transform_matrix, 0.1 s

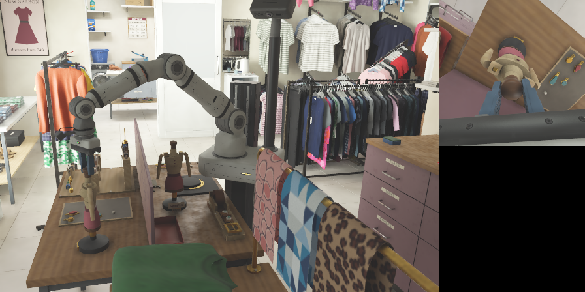R 638 -331 303, 0 0 -100, -28 -96 0, 30. Base. Camera 1669 549 786, -90 -34 -29, -36 93 2
matrix: 0.961 -0.276 -0.003 0.638 -0.276 -0.961 0.002 -0.331 -0.003 -0.002 -1.000 0.303; gripper: 0.030
base: 0.000 0.000 0.000

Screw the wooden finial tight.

matrix: 0.961 -0.276 -0.003 0.638 -0.276 -0.961 0.003 -0.332 -0.004 -0.002 -1.000 0.302; gripper: 0.042
